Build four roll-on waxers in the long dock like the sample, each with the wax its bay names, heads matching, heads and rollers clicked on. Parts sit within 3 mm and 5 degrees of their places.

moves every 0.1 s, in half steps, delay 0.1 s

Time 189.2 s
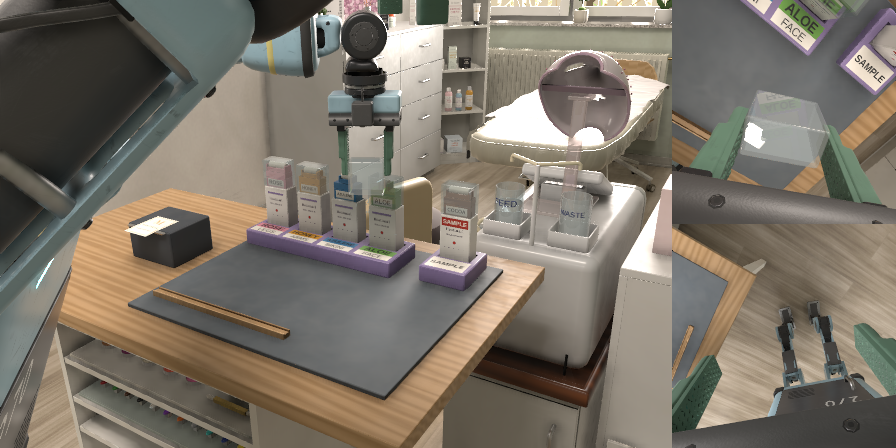C521 R510509382500600500517500401110e489490317 L504578509499600500598500479058e429526499

L483500598502530500500
L485500598500530500500
L484502594500530502500
L486502588502528500500
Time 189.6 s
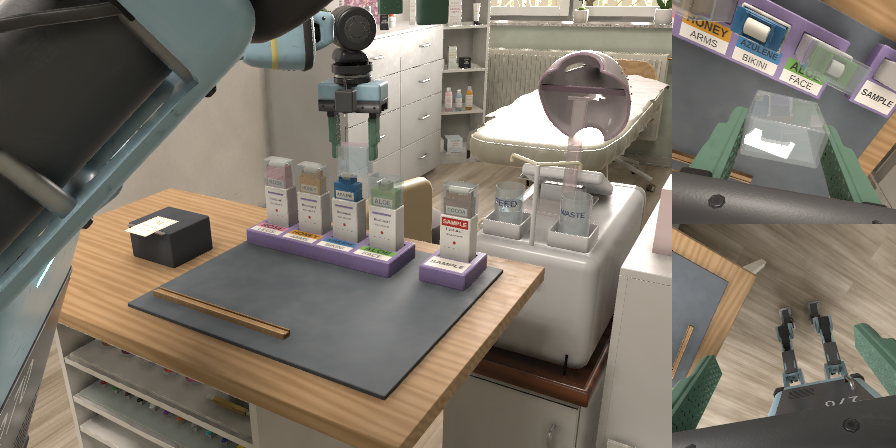C521 R510509382500600500517500401110e489490317 L500578531499600499590500457058e432527498

L490506565502522500500
L494508541502514500500
L500506518
L501502506502502500500
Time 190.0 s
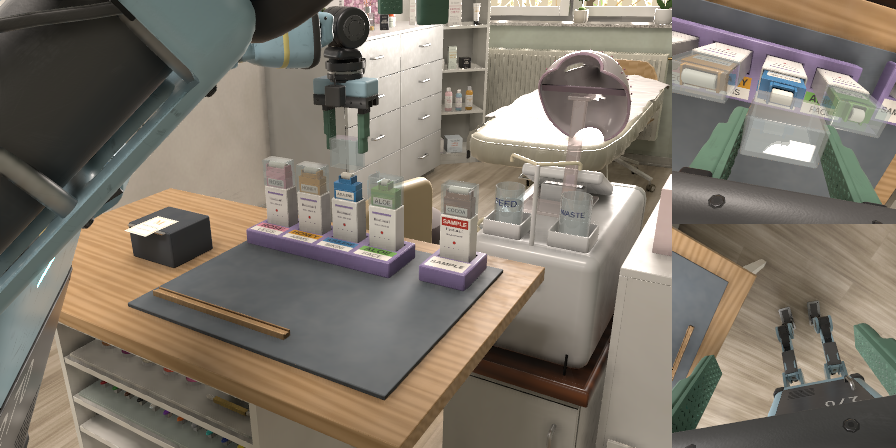C521 R510509382500600500517500401110e489490317 L498579543499600499584500445058e437528497

hold
hold
L500508500
L500518500
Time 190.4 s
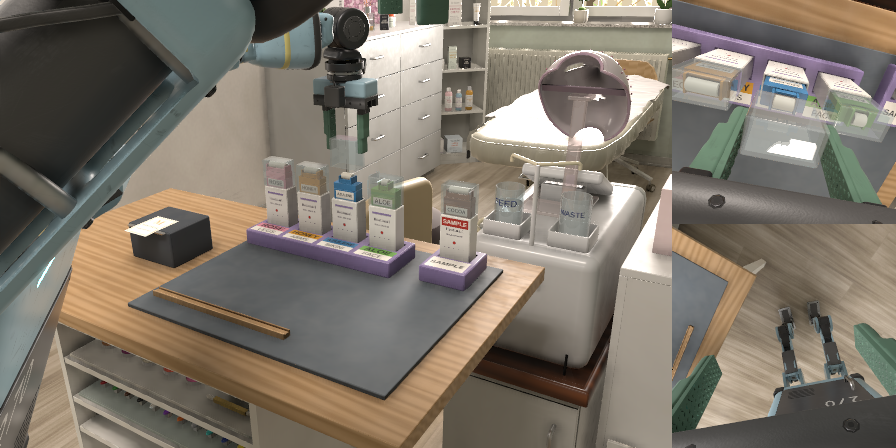C521 R510509382500600500517500401110e489490317 L498579544499600500583501445058e438528497

L500524498
L500526500
L500544500
L500560500e495528507
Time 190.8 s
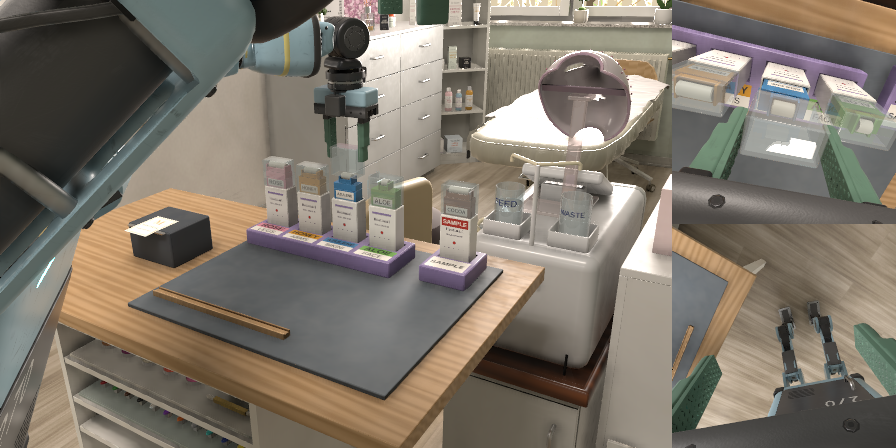C521 R510509382500600500517500401110e489490317 L498585544499600500583501445058e437531498

L500550500
L500532500
L500512500
hold
